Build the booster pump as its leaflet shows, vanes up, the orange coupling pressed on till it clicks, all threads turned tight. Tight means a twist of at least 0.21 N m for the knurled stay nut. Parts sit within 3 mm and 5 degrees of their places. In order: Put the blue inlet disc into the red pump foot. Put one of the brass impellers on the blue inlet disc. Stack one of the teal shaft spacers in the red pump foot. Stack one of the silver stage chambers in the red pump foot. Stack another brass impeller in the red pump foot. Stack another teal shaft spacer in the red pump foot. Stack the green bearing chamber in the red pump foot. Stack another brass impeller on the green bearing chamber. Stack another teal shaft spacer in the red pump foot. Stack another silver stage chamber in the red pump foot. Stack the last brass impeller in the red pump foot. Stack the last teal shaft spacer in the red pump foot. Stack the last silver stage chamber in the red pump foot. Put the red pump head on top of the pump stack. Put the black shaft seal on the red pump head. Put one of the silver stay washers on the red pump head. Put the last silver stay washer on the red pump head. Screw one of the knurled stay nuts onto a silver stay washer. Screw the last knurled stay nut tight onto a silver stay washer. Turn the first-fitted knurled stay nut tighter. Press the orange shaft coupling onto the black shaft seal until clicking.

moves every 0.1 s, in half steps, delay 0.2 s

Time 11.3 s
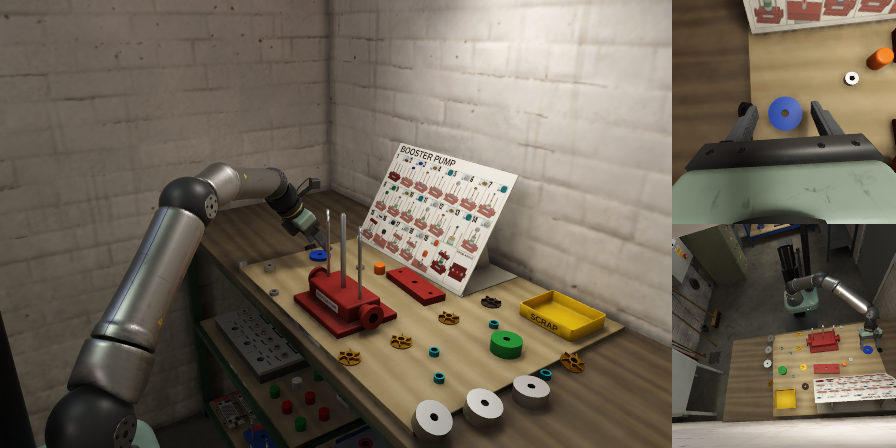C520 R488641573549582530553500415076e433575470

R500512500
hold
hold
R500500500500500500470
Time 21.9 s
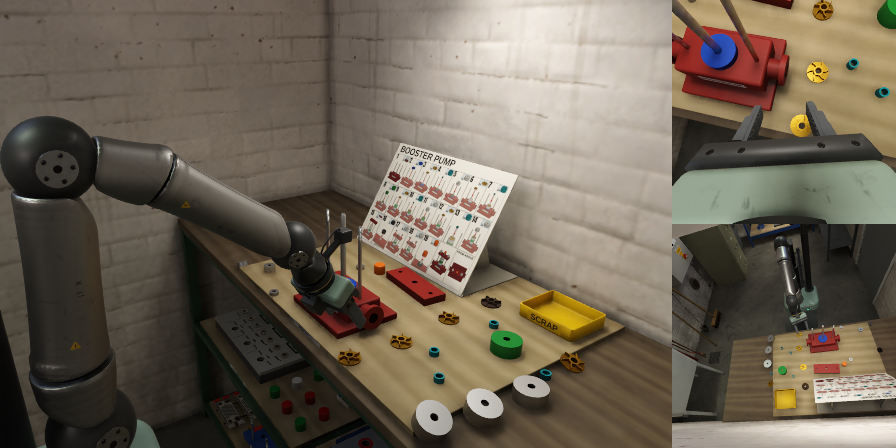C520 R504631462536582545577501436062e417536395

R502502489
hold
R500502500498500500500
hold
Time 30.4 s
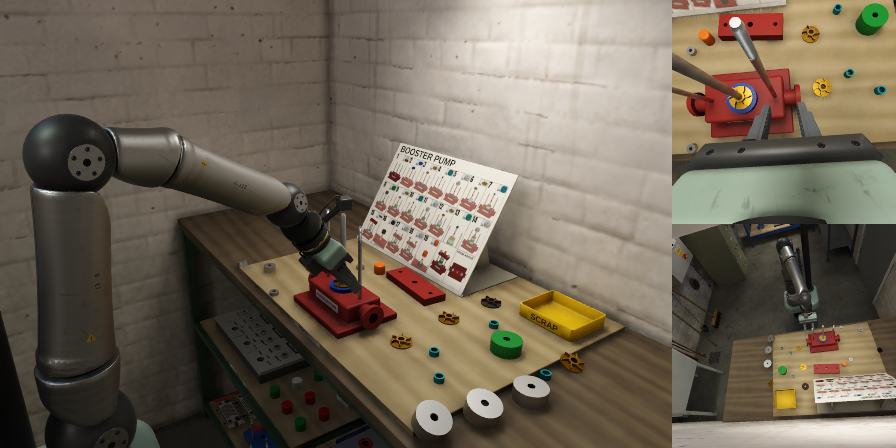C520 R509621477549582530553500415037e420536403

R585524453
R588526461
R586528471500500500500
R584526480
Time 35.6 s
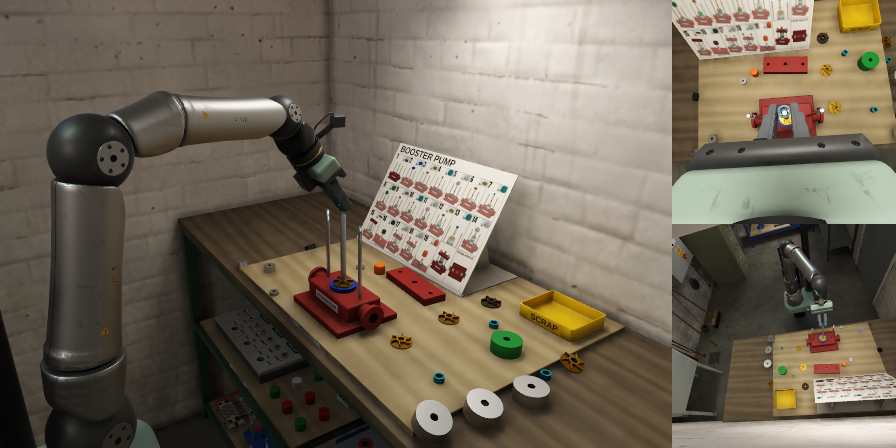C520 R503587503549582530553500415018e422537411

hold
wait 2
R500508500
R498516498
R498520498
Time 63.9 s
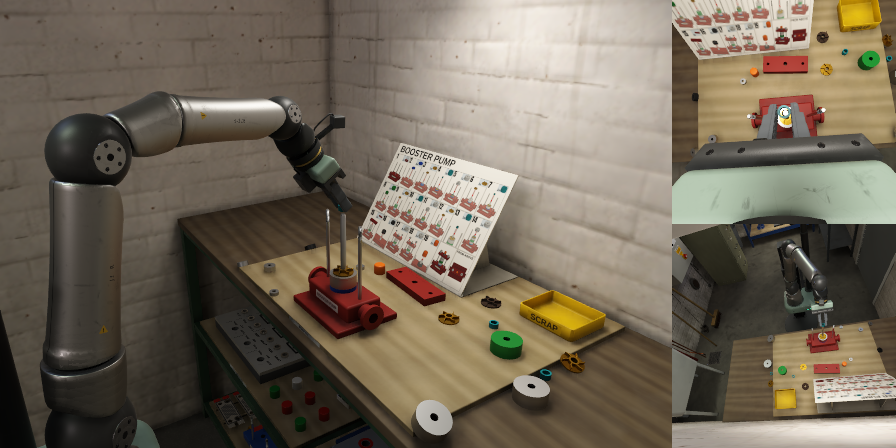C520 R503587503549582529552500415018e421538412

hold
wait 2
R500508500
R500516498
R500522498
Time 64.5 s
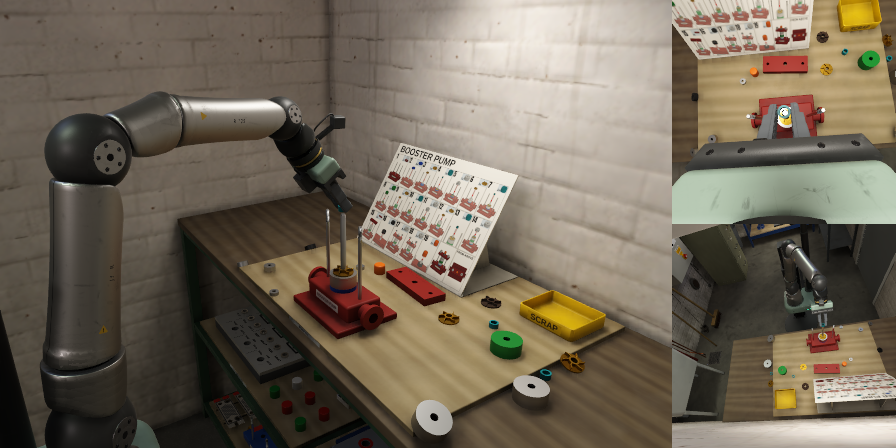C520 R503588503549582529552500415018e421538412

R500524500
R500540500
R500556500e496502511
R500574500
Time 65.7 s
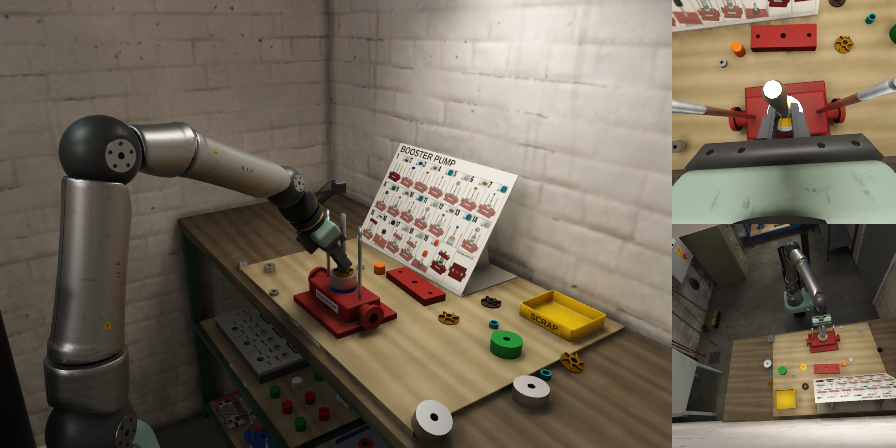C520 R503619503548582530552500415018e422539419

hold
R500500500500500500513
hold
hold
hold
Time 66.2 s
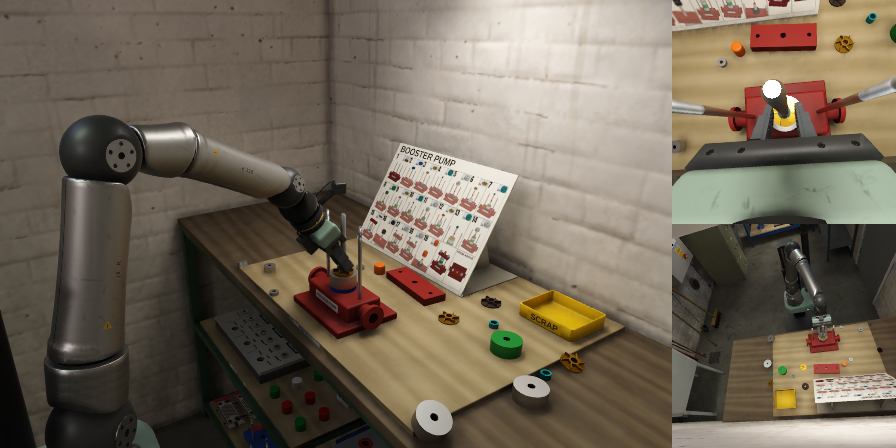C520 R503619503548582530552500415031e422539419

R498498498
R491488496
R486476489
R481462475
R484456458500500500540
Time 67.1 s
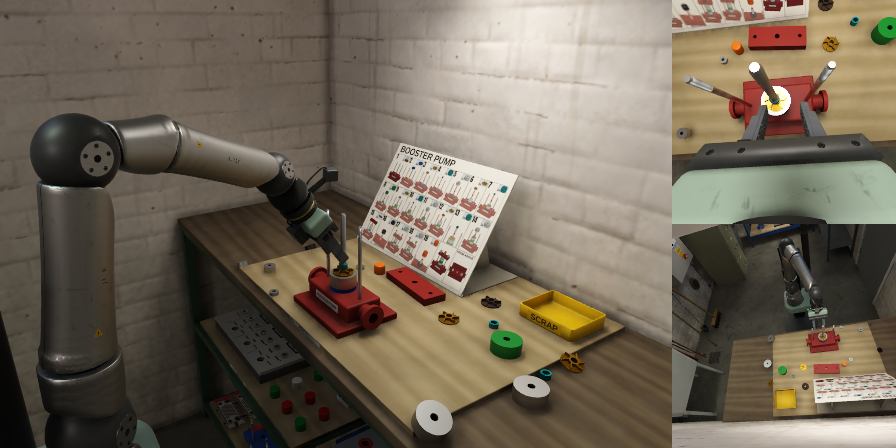C520 R501610490549582530552500415071e419536403

R573516425500502500500
R584518437500504500500
R593522454498506500500
R599524465500508500500
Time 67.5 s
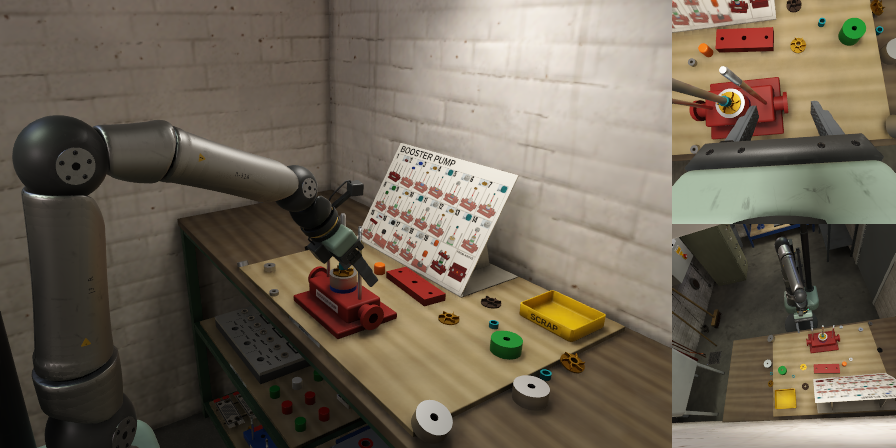C520 R515613472549582529551501414076e420536402

R601526476500508500500
R603528484500506498500
R604530492500506498500
R604528492500508498500e573536563
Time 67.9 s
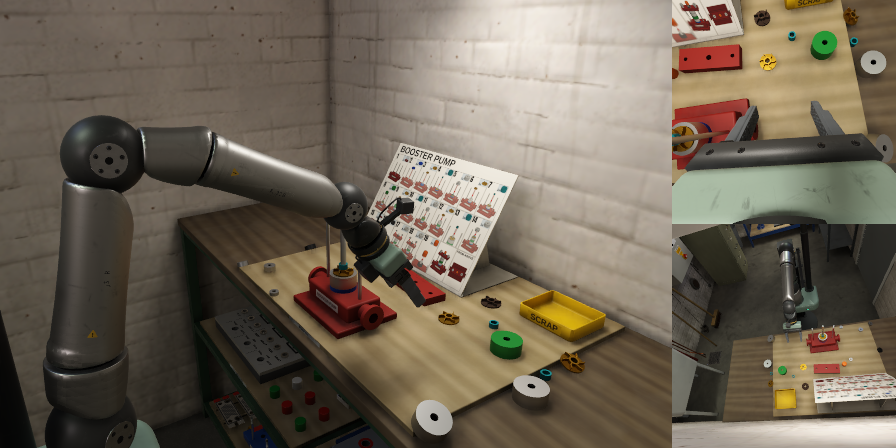C520 R537618465550582526546500411076e432540417

R603528494500508500500
R601528495500506500500
R601528495500506498500
R591526497502506498500
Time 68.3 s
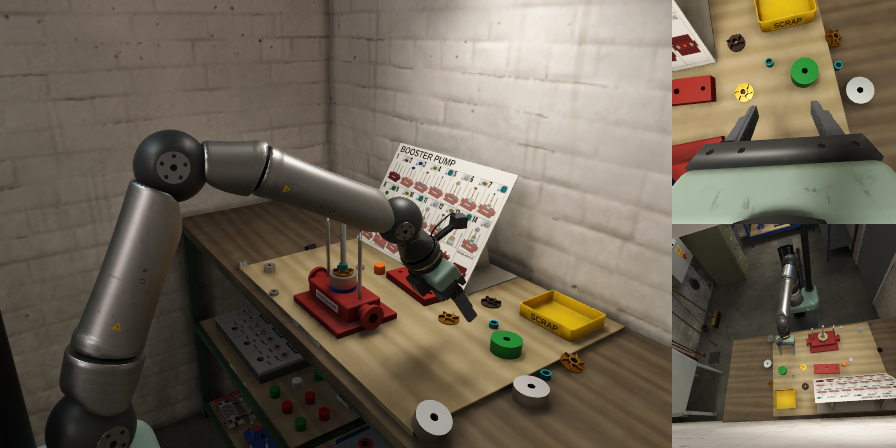C520 R560625463551583523541500409076e450549429

R567518497502506500500
R540510498
R518504501
R506502499500500498500
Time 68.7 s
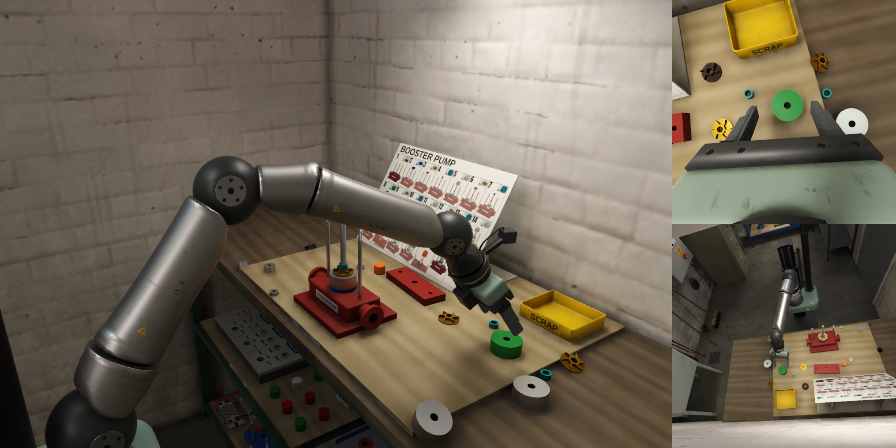C520 R578630462552582521537501407076e462558432

hold
hold
hold
R500512500
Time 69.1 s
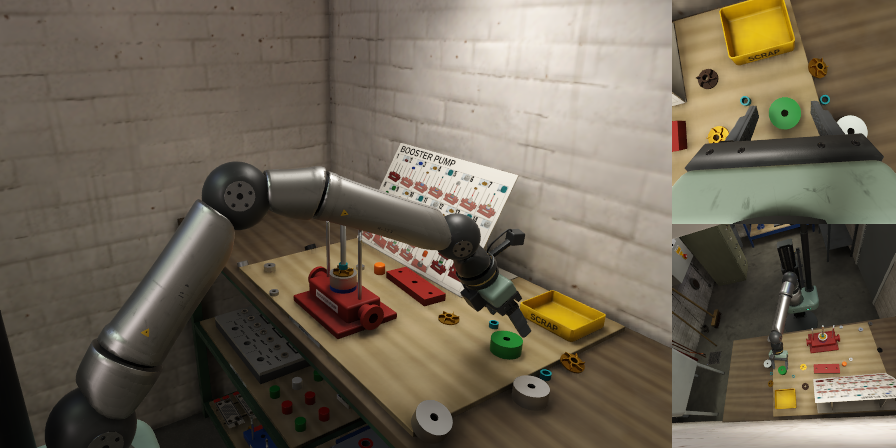C520 R579630462553582521537500407076e463558432

R500526500
R500542502
R498550502
R498544500
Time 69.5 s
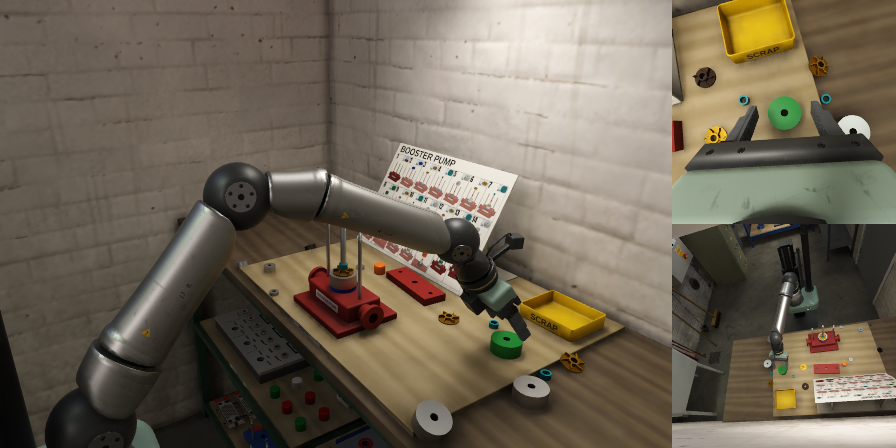C520 R580634462553582521537500407076e464559433

R500528498
R500514500
hold
hold
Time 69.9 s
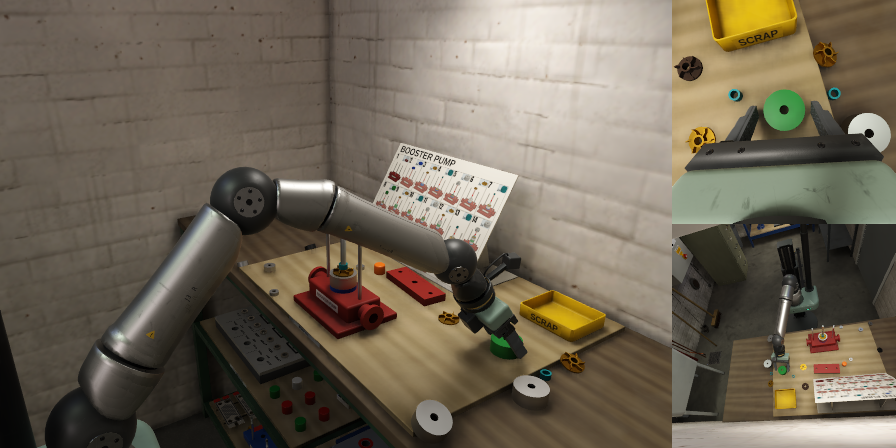C520 R579643462553582521537500407076e466561433

R500498500500500500476
hold
hold
R500500500
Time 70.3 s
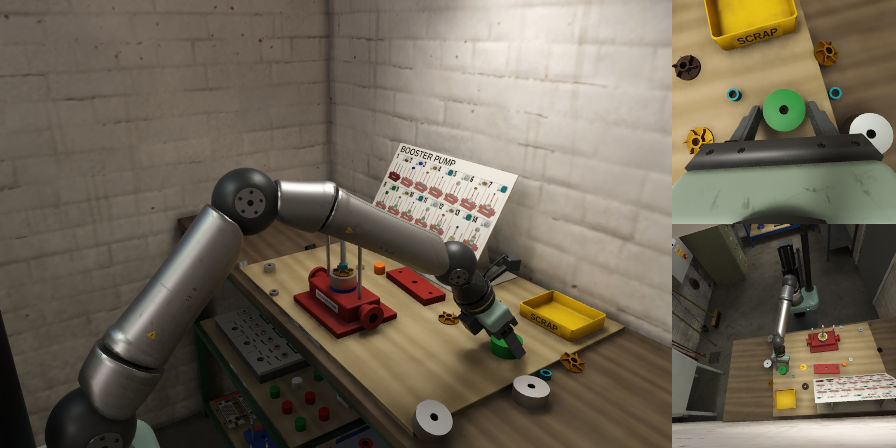C520 R579643462553582521537500407057e466561433

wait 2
R500486500
R498468500
R489442506
R478422512500498500500
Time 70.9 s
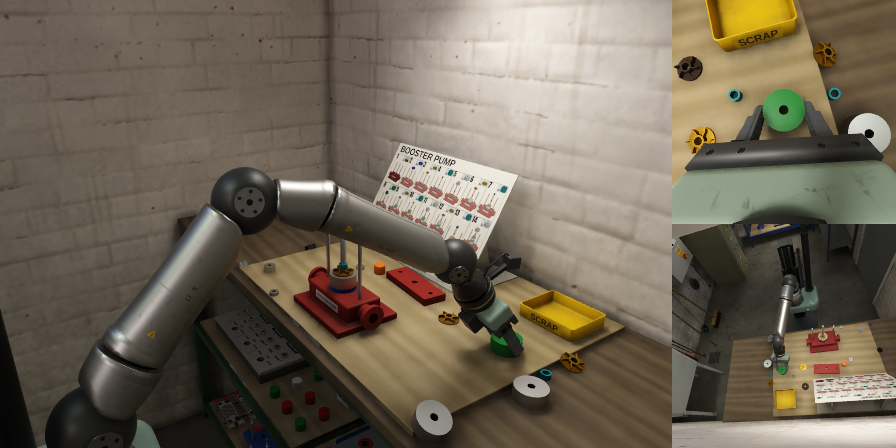C520 R579639462553582521537500407057e465560433

R461414520500494500500
R448416526500492500500
R443418529500492500500e442468495
R443418529500492500500e444472493
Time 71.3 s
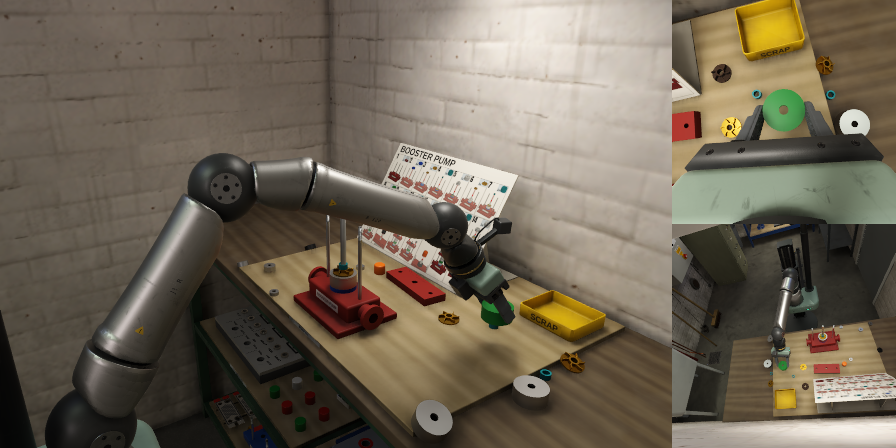C520 R571621467552582523541500409057e455553431

R441418532500494500500e448472486
R441420532500494500500
R437424535500492500500
R433428535500492500500
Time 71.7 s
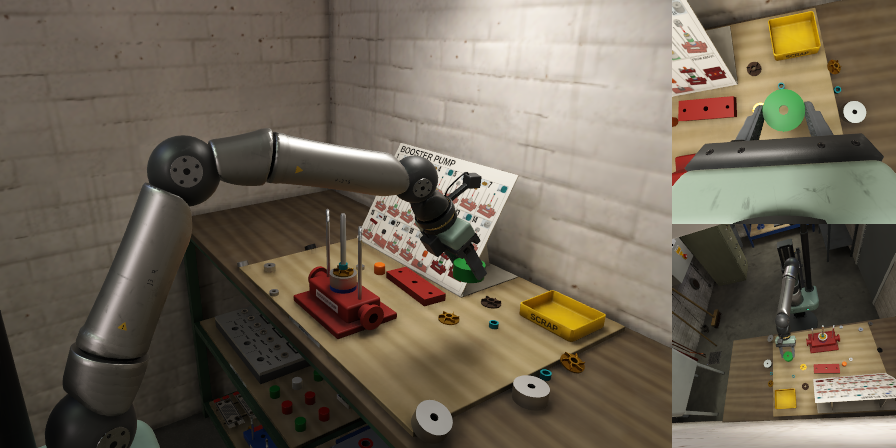C520 R558603474551582526545500411057e443547428

R428434538500494500500
R424440539500494500500
R419448542
R417458543500496500500
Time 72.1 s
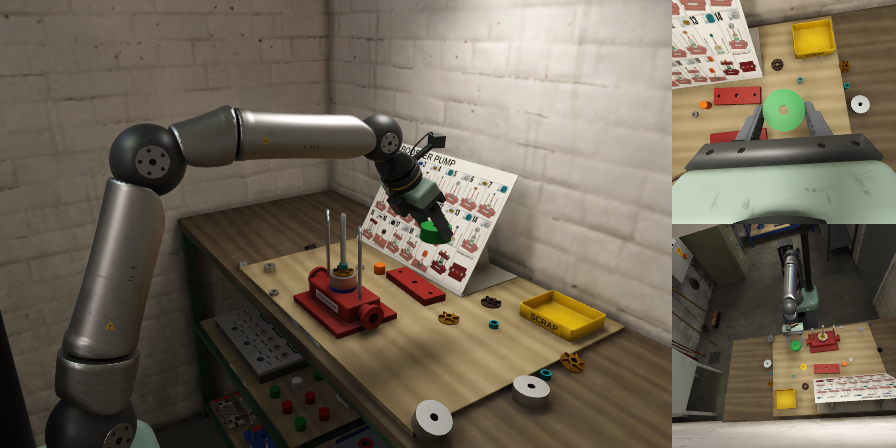C520 R542589482550582529550500413057e433542423

R413468547500496500500
R411476546
R408484548500498500500
R409492546
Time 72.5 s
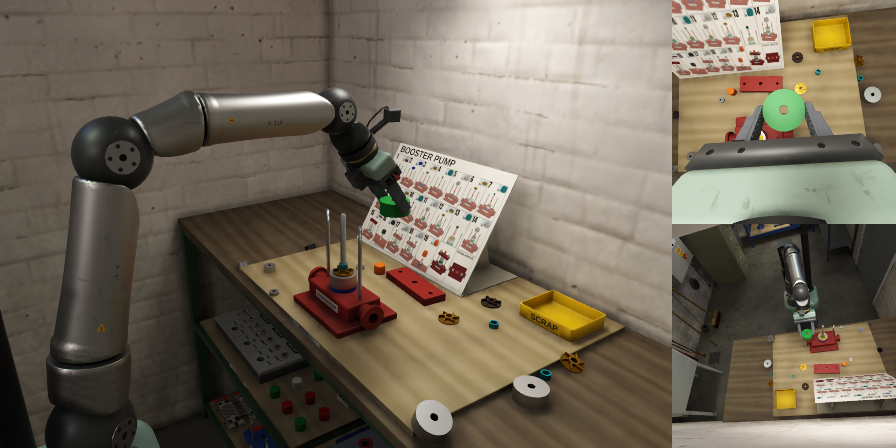C520 R522581492549582530552500414057e424539417

R420502540
R437512533
R461522522
R483526509
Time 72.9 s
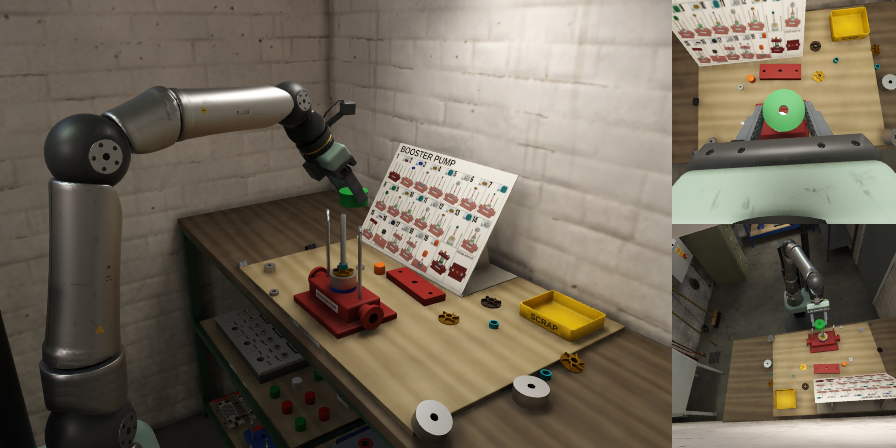C520 R505581501549582530552500415057e420538413

R496518501
hold
R500502500
hold
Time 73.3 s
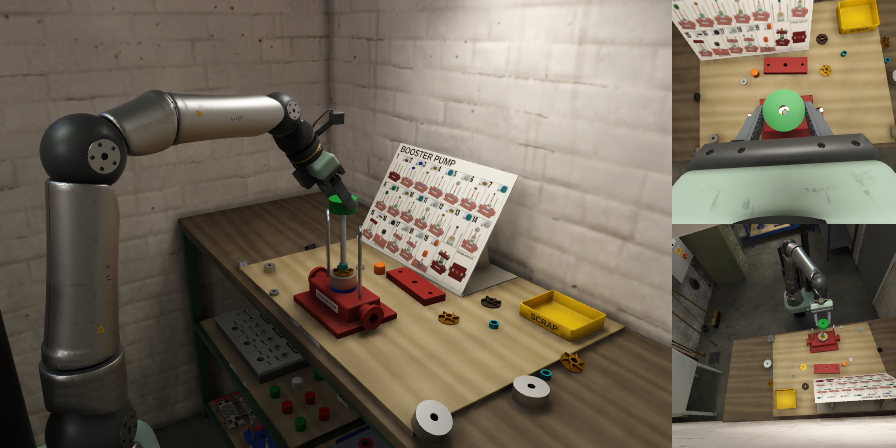C520 R503585502549582530552500415057e419538413

hold
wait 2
R500508500
R500516498
R500520498
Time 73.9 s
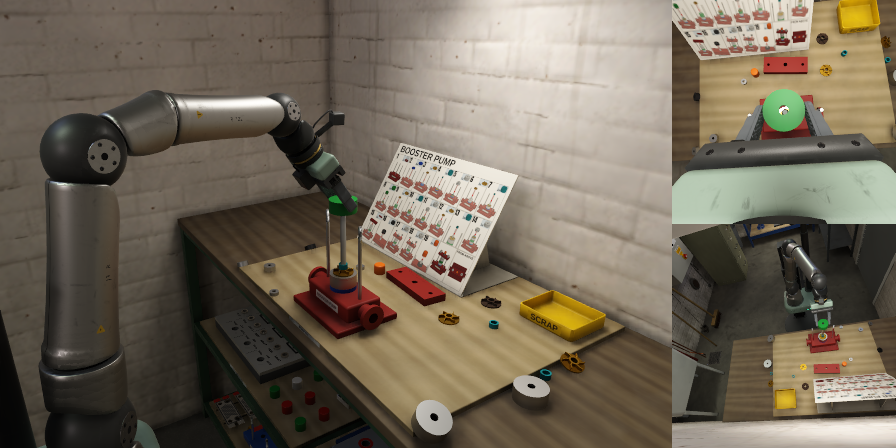C520 R503586502549582530552500415057e419538413

R500522500
R500524500
R500526500
R500530500
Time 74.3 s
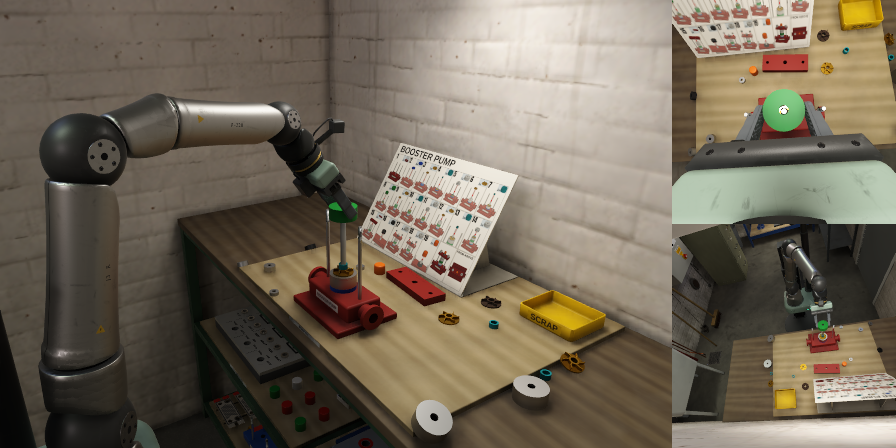C520 R503591502549582530552500415057e419538413

R500542500
R500564500
R500584500
R500586500
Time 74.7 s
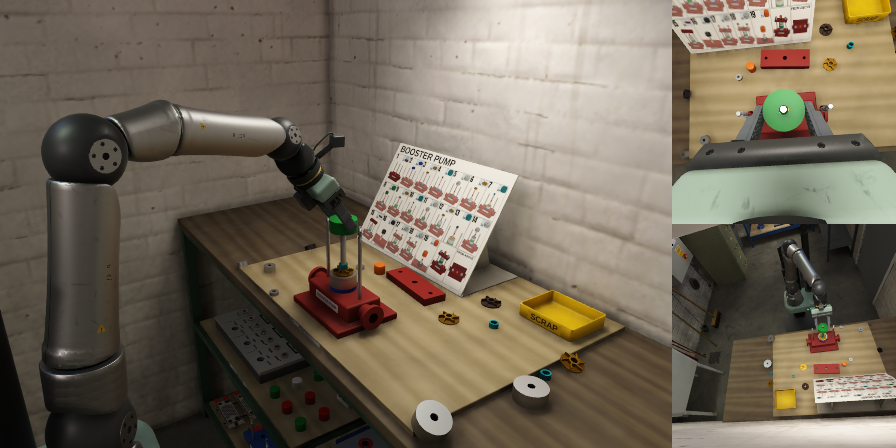C520 R503599502549582530552500415057e420538414

R500576498
R500554498
R498532498e497502515
Re496502509
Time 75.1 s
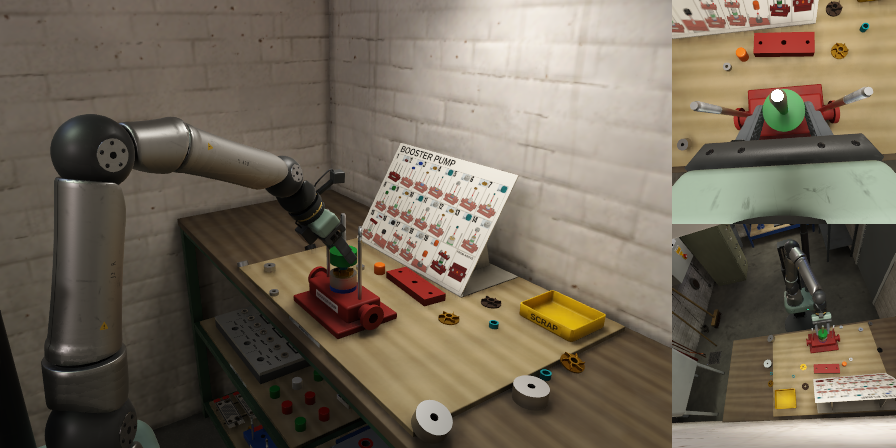C520 R503618502549582530552500415057e420539419

R500502500
hold
hold
R500500500502500500513
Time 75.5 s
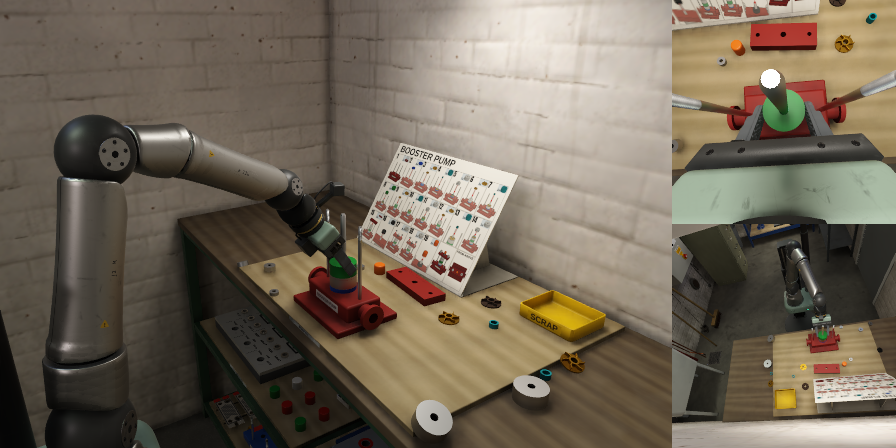C520 R503620502549582530552500415057e420539420

hold
hold
hold
R498498500
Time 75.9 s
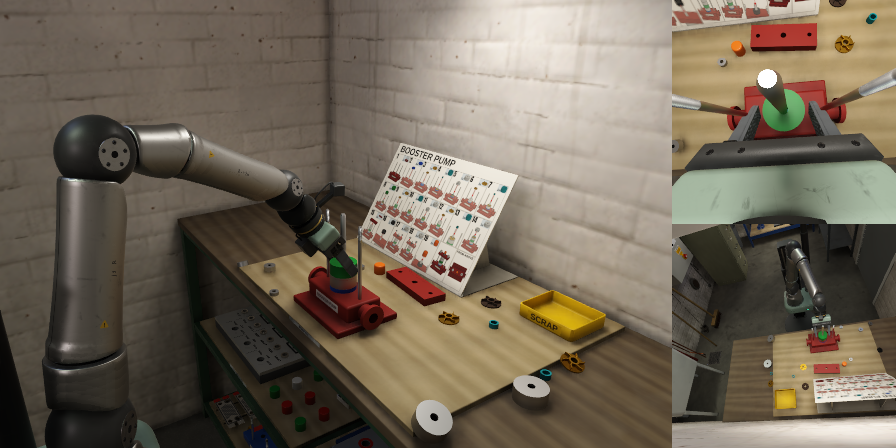C520 R503620502549581531552500415070e420539420

R493488495
R486474490
R477454486
R475434485500500500492
R484414489
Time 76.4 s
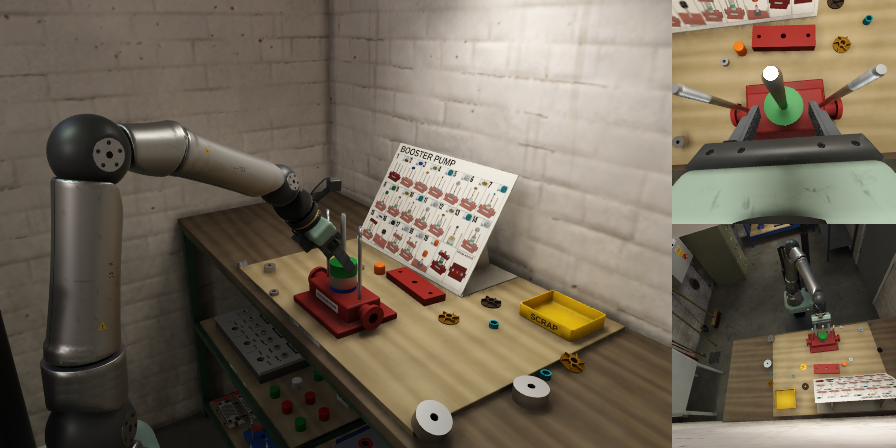C520 R500614500549581531552500415070e419538414

R497404496498498502500
R510398498498496502500
R520400498500492500500
R536408497500486500500
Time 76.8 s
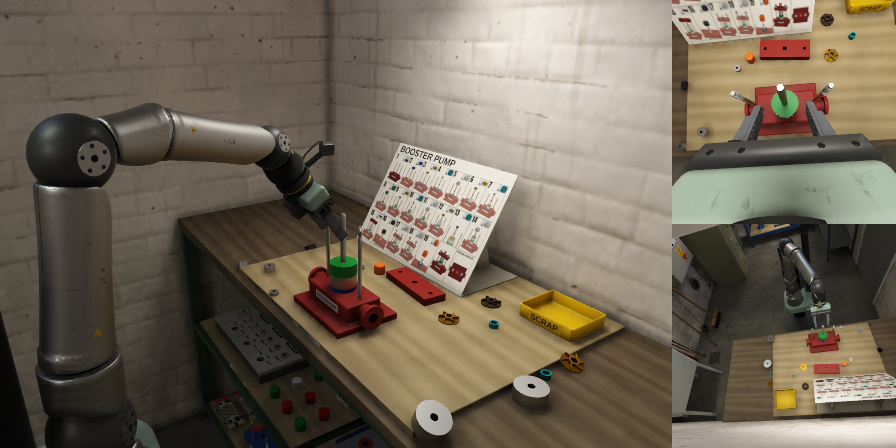C520 R499593499548582531554500416062e418537407

R556422495500480500500
R574452494500472500500
R586484492500466500500
R590516491500464498500
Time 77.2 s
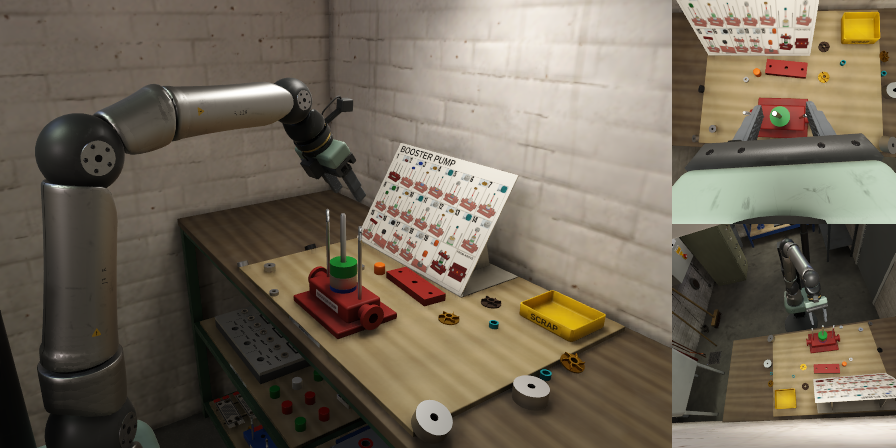C520 R510577498542582538566501425062e421538412

R586540492502466498500
R580558493502468500500
R572570492500470500500
R564580492500474498500e556526536
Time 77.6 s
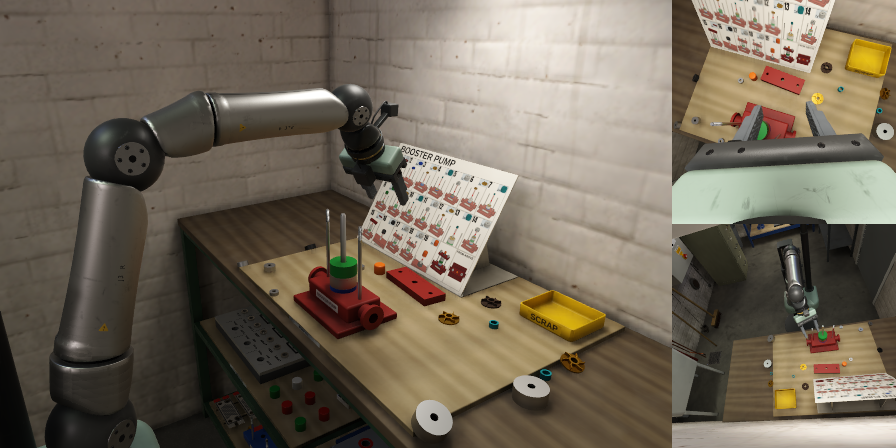C520 R529584496531582548583501445062e433542422

R556584493500478498500
R552588494500480500500
R551590492500480500500
R548590495500480500500
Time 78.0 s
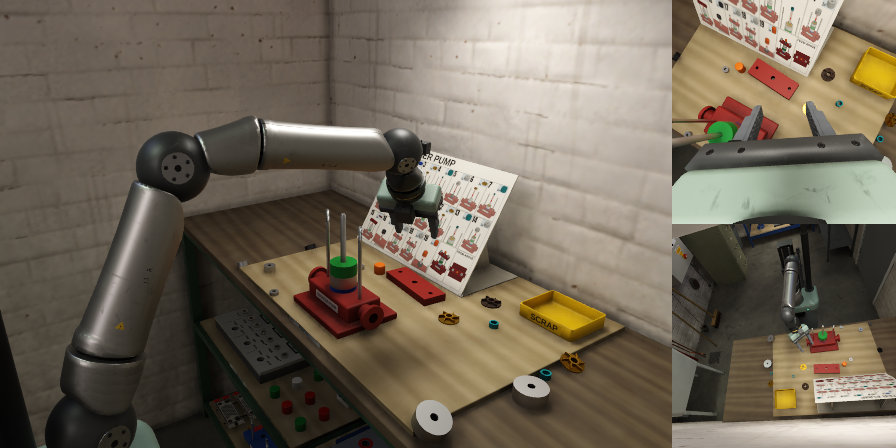C520 R542603494522582553592501461062e446548429

R546590495500480500500
R546586493500482500500
R542578494500484500500
R530558496502488498500
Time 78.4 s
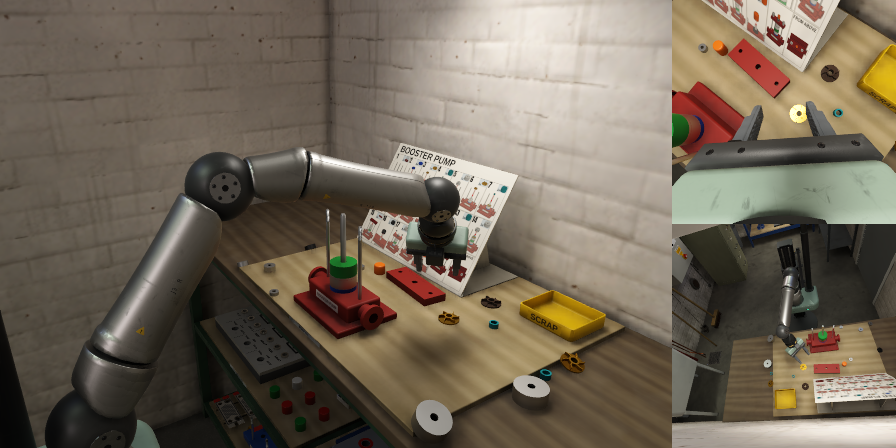C520 R553623492513582555597501475062e461557432

R520536496502492498500e524522510
R508516498e510512508
hold
hold
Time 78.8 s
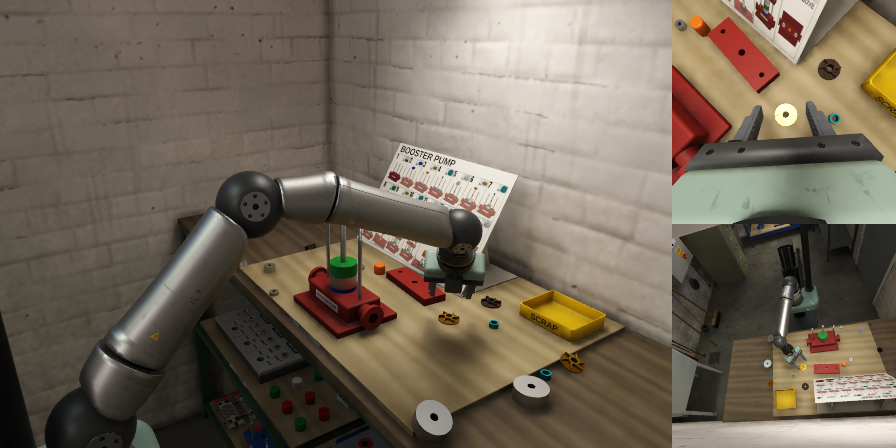C520 R558632492510582557598500482062e467563434

hold
R500500500
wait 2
R500514500
R500528500
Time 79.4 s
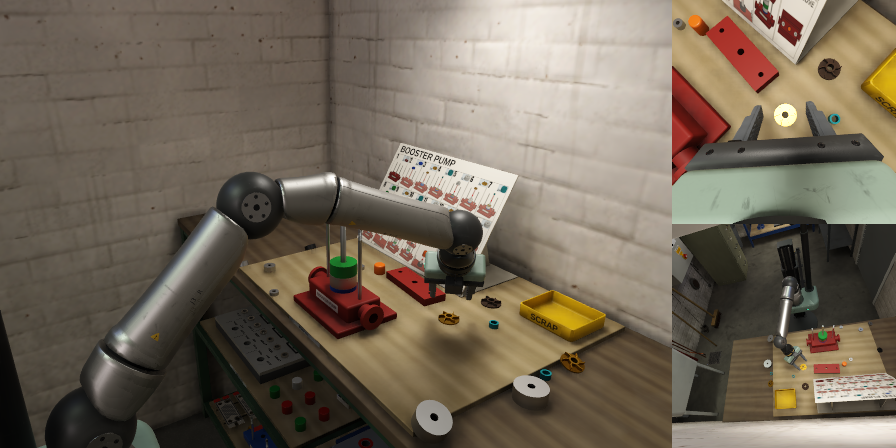C520 R558632492511582557598500482062e467563434

R500544500
R500550500
R500542500498502500500
R500528500
